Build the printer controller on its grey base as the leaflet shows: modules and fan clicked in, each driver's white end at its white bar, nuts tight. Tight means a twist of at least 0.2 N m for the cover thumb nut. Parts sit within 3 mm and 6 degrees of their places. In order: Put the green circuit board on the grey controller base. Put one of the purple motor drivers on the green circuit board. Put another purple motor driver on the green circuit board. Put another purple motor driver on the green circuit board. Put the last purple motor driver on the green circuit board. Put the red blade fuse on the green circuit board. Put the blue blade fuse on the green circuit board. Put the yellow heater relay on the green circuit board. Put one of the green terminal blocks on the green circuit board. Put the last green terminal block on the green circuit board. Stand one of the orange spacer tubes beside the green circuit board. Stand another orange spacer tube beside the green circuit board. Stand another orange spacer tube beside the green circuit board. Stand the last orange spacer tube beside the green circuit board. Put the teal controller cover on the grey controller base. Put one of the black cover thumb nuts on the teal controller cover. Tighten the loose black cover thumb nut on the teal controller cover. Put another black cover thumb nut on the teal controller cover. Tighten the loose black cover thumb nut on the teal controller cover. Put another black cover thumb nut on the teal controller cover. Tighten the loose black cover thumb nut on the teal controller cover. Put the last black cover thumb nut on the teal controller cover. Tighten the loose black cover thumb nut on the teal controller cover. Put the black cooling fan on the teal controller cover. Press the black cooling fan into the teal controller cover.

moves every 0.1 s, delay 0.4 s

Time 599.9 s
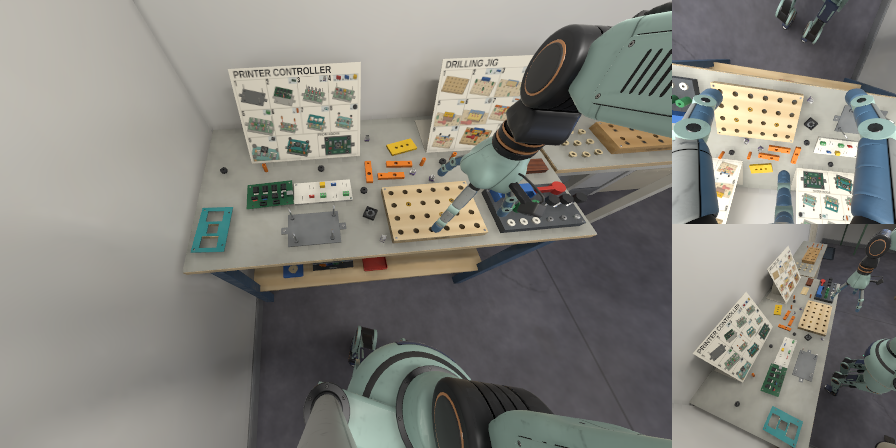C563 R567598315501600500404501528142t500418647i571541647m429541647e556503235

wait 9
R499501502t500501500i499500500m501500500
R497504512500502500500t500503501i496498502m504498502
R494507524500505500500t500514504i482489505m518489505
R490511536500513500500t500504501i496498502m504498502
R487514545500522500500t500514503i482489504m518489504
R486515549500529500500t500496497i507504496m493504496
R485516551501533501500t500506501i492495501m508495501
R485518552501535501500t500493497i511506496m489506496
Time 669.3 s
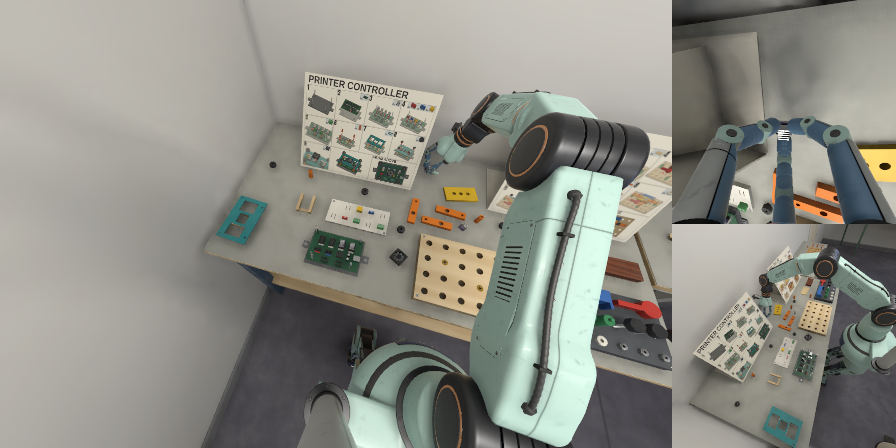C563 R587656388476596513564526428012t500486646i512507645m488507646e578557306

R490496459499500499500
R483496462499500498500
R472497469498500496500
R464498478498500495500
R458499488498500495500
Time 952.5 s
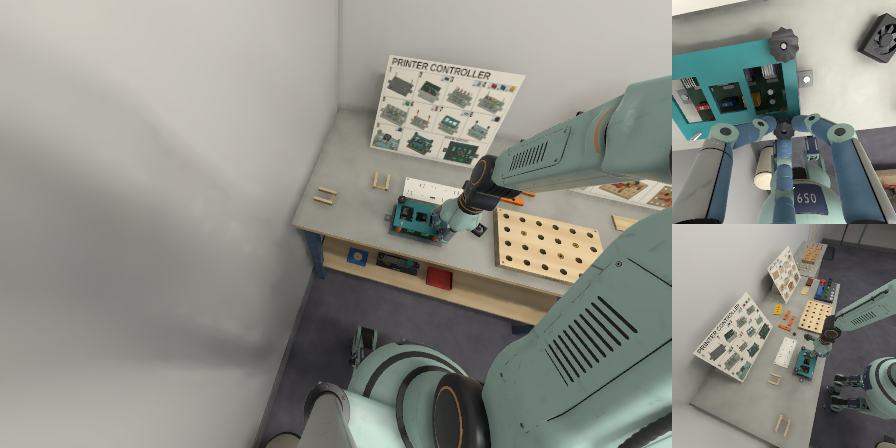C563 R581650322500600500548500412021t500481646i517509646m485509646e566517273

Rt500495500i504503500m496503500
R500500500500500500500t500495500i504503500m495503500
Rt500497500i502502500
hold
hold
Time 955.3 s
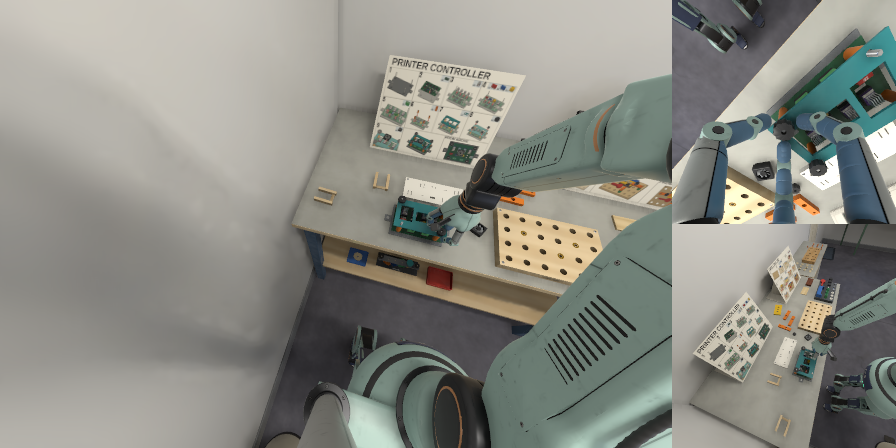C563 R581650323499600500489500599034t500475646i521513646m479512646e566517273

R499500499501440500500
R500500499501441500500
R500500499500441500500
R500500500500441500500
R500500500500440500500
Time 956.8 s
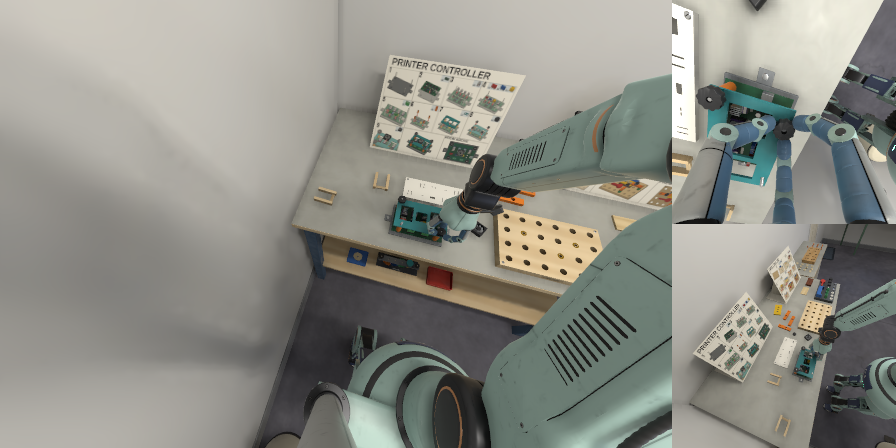C563 R581650323500600500454500411023t500480647i517510647m484510646e566517273

R500500500500504500500t500506498i491495497m506496497
R500500500500525500500t500506498m507496497
R500500500500547500500i491495496
R500500501500558500500t500507497i490495495m508496496
R500500501500559500500t500508497i489495495m509495496
R500500501500560501500t500509497i488494495m510494495
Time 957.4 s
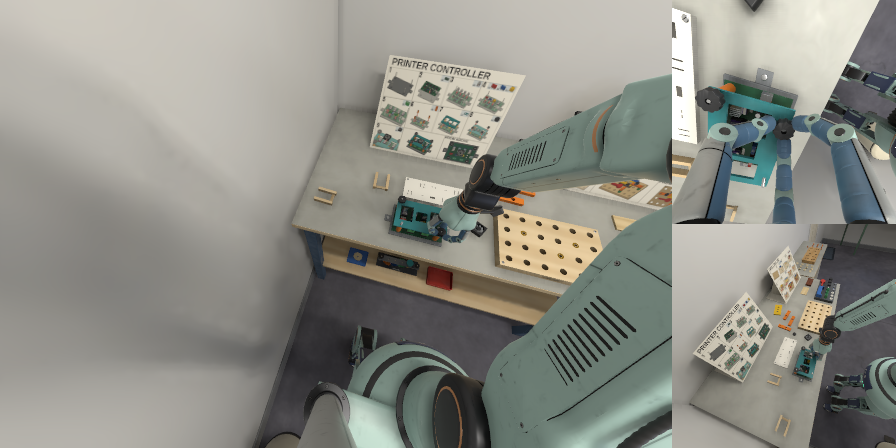C563 R580650323500600500448500415021t500481646i516509647m485509646e566517273

R500500500499560501500i488494494
R500500500499559500500t500509496
R500500500500559500500
R500500500500560500500
R501500500500560501500
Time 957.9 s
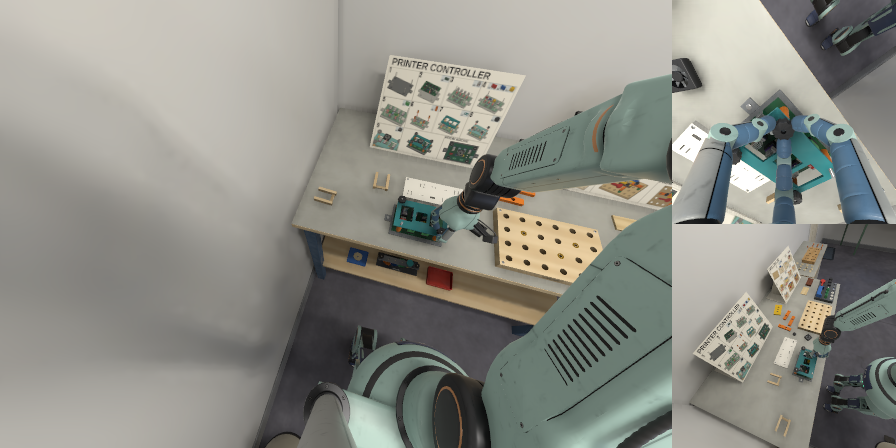C563 R581650323500600500400500506021t500481647i516509647m485508646e566517273

R501500500500560501500
R500500500499559500500
R500500499499559500500
R500500499500560500500
R500500499500560500500
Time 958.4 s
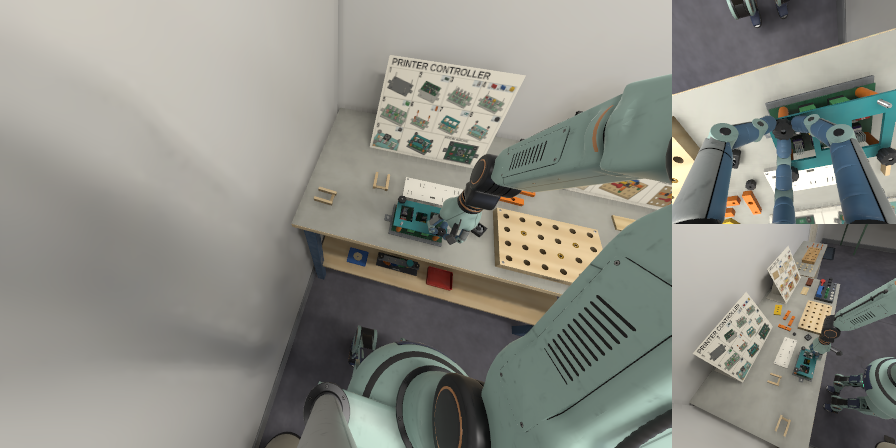C563 R581650323500600500462500593020t500481646i516509647m485508646e566517273

R500500499500560500500
R500500499500560501500
R500500499500559501500
R500500499499560500500
R499500500499560500500
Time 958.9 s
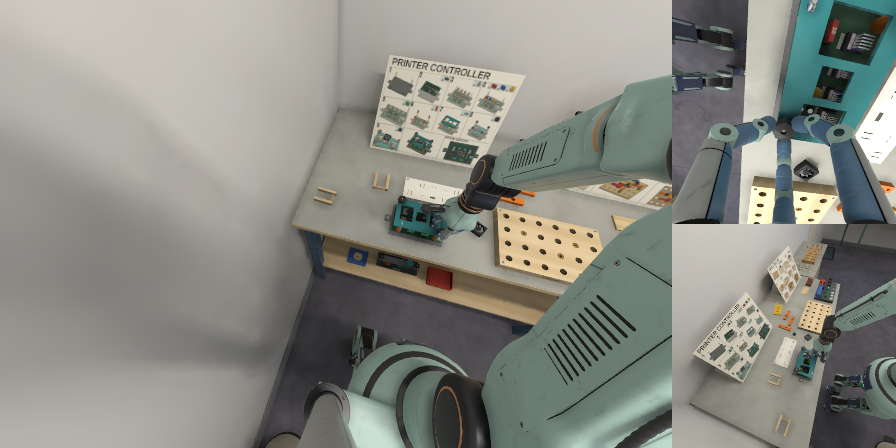C563 R581650323500600500567500575020t500481646i516509647m485509646e566517273

R499500500500560500500
R499500499500559500500
R499500500500559500500
R499500500500559500500
R499500500500559500500i487494493
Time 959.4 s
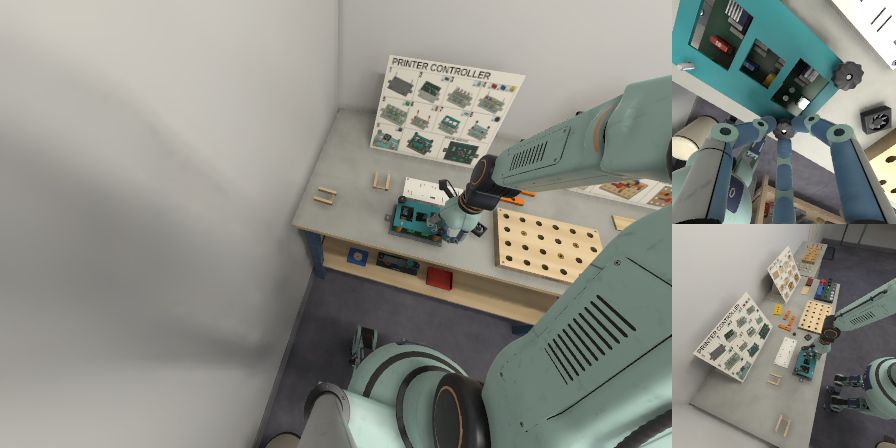C563 R581650322500600500596500472020t500481646i516510647m485509646e566517273

R499500500499556500500t500506497i490495495m507496496
R499500500499535500500t500502499i497498499m502499499
R500499500t500499500i501501500m499501500
Rt500497500i503502500m497502500
Rt500495500i504503500m496502500
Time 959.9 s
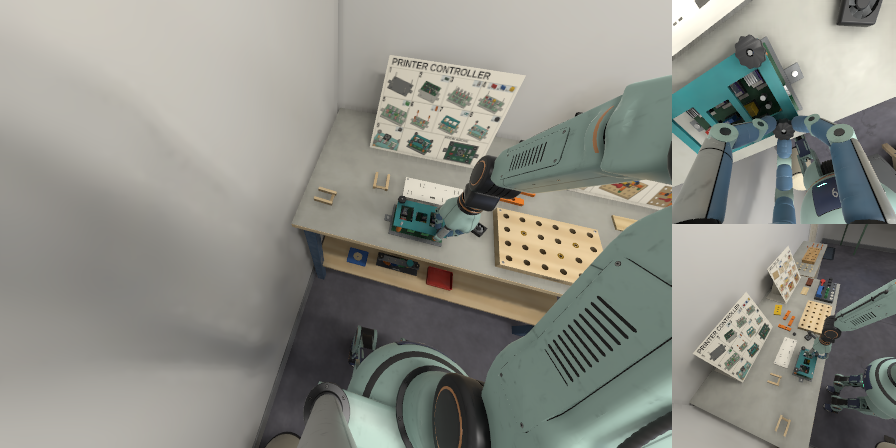C563 R581650322500600500518500402020t500481646i516509646m486509646e566517273

Rt500495500i505503500m494503500
Rt500497500i503502500
hold
hold
hold
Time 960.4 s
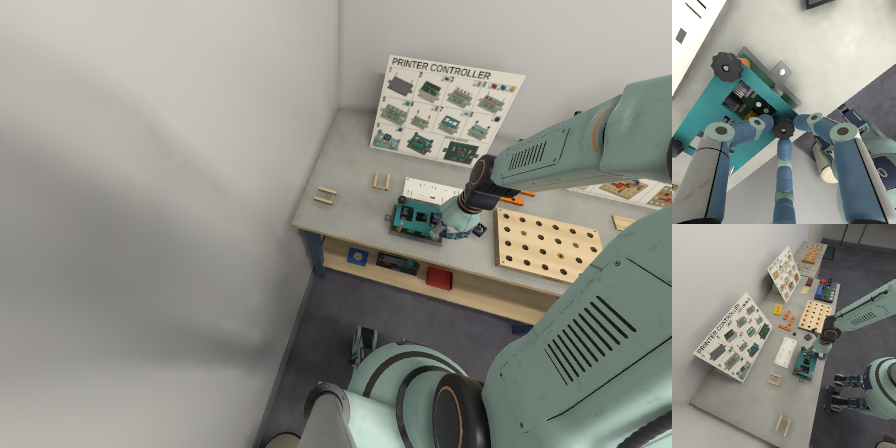C563 R581650322500600500497500400029t500477646i520511647m482511646e566517273

R500501500501476500500
R500501500501451500500
R501500500500441500500
R501500500500440500500
R501500500500440500500
R500500500500441500500
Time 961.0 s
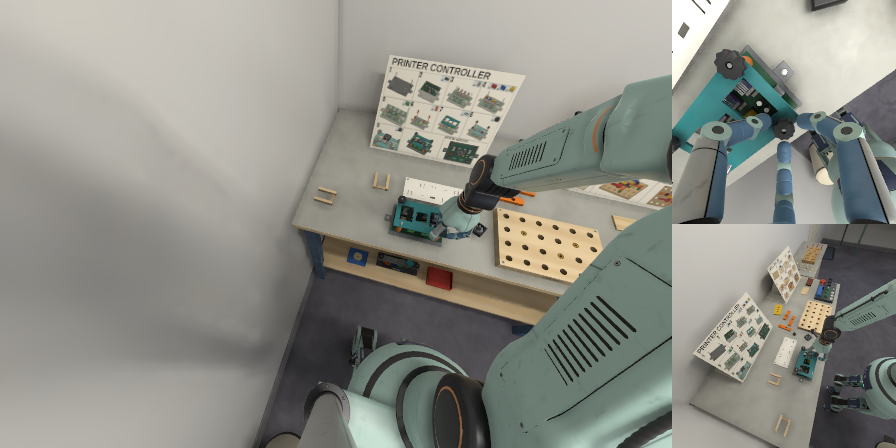C563 R581650322500600500512500401035t500475646i522513647m478513646e566517273

R500500500501441500500
R501500500501441500500
R501500500500440500500
R500500501500441500500
R500500501500440500500
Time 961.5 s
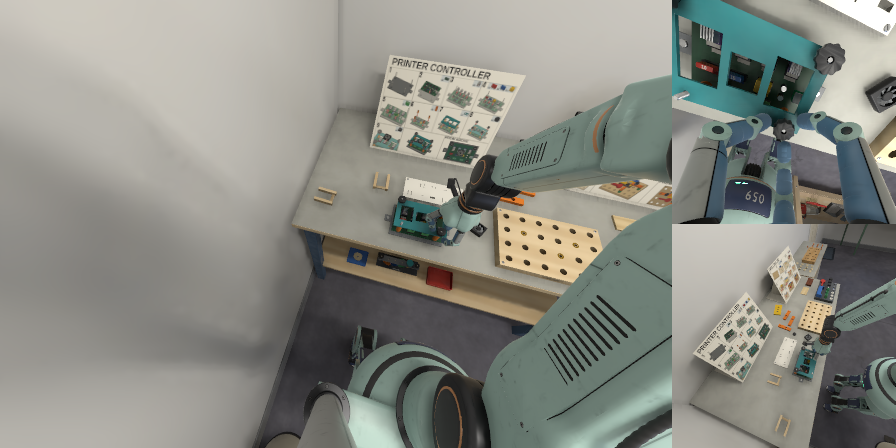C563 R581650322500600500594500467035t500475646i522513647m478513646e566517273

R500500501500440500500
R500500501500440500500
R500500500501441500500
R499500500501440500500
R499500500500440500500
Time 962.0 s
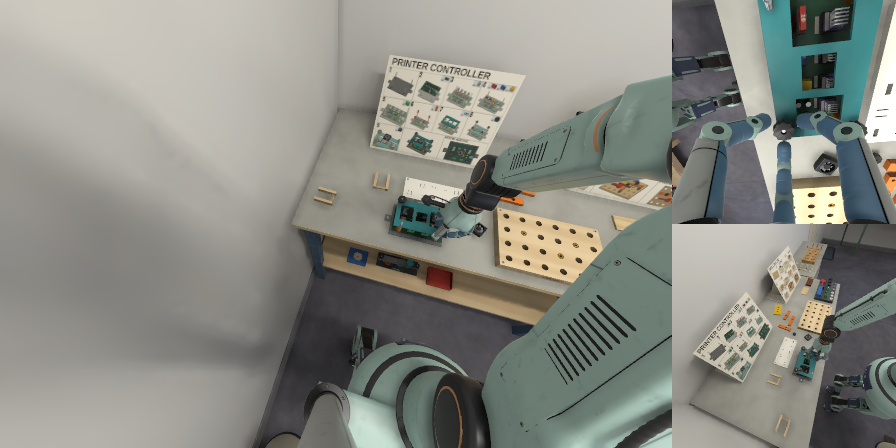C563 R581650323500600500571500570035t500475646i522513647m478513646e566517273

R499500501500441499500
R500500500500441500500
R500500500500440500500
R499500500501441500500
R499500500501441500500
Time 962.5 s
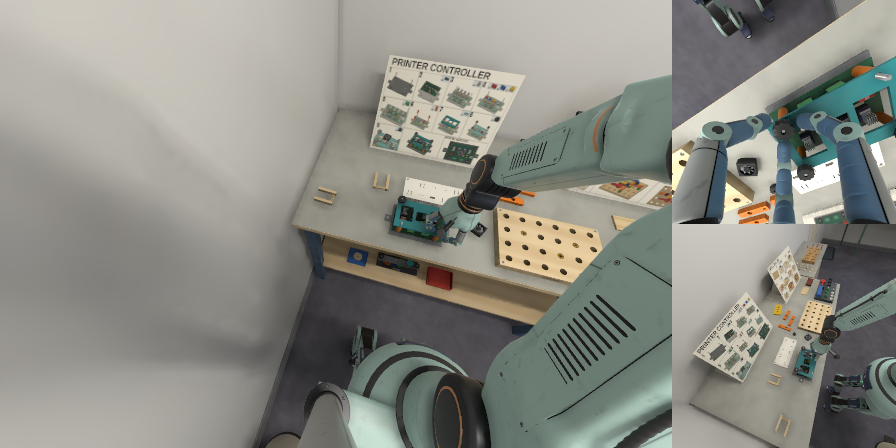C563 R581650323499600500467500594035t500475646i522513647m478513646e566517274

R499500499500440500500
R500500499500441499500
R500500499501440500500
R500500499501440500500
R500500500500444500500t500505500i495497500m504498500
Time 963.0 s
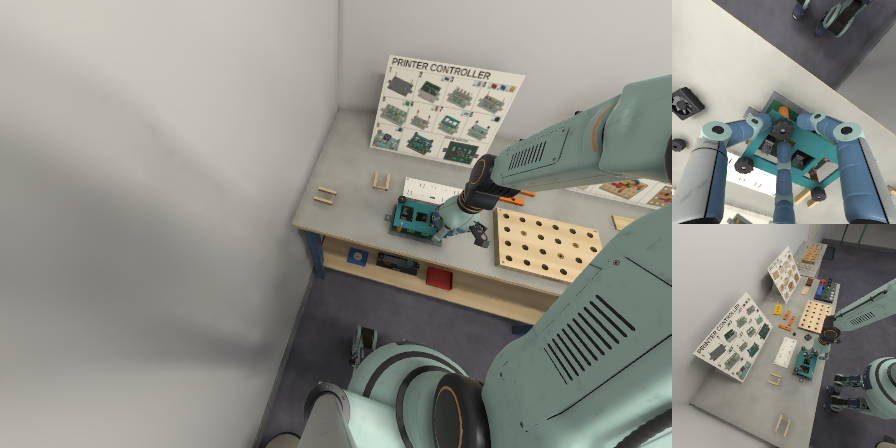C563 R580650323499600500401499512035t500475646i522513647m478513646e566517274

R500500500500466500500
R500500500500488500500t500505500m504498500
Rt500505500i495497500m504497500
Rt500499500i495497500m504497500
Rt500499500i499500500m504497500
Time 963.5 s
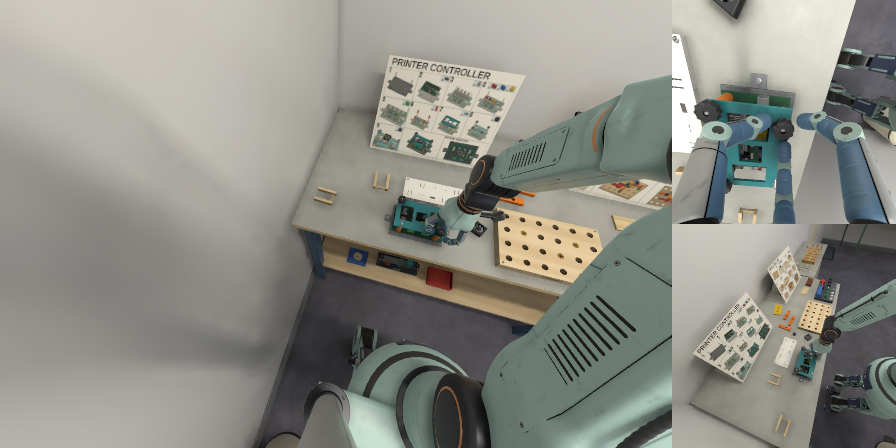C563 R580650323500600500445500417033t500476646i521512647m479513646e566517274

Ri500500499m504498500
Rt500503499i495497498m502499499
Rt500507498i491495496m506497497
Rt500508497i489494495m507496495
R500500500500504500500
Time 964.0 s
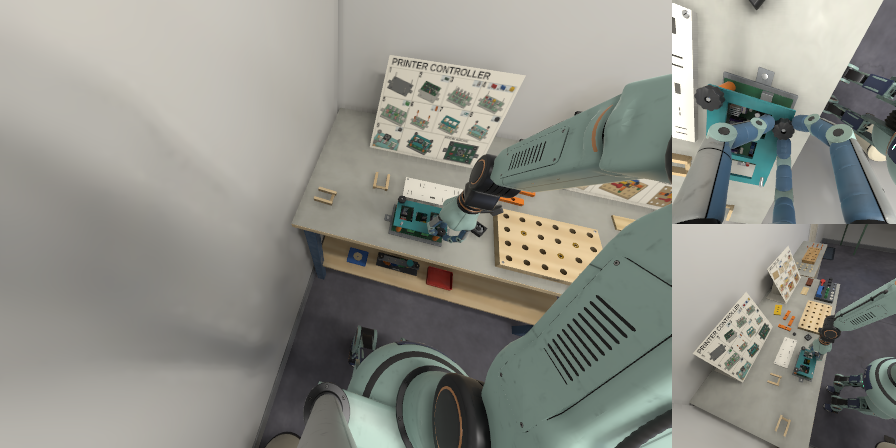C563 R580650323500600500454499411024t500478647i517510648m484509647e566517273

R500500500500525500500m507496496
R500500501500547500500
R500500501500558500500i489494495
R500500501500560500500t500507497i488494495m509495496
R500500500499559500500t500508497i487493494m510494496
R500500500499559500500m510494495
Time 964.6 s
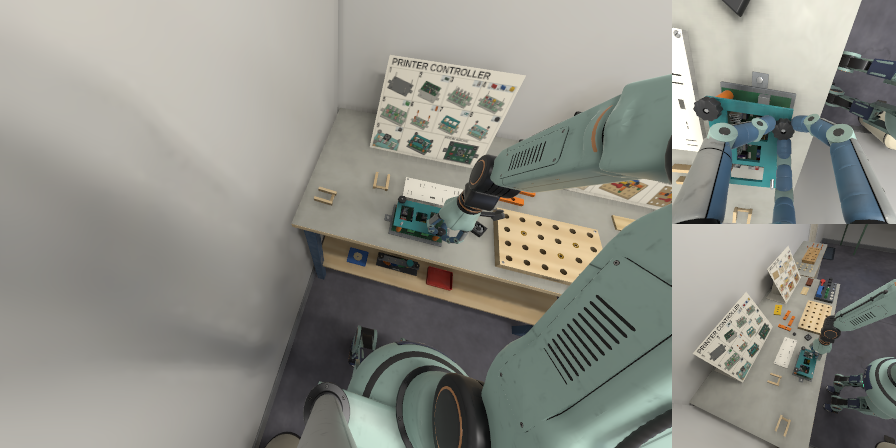C563 R580650323500600500433500426021t500480646i516509647m485509646e566517273

R501500500500560500500i487493494
R501500500500559500500
R501500500500560501500
R501500500500560501500
R501500499499559500500
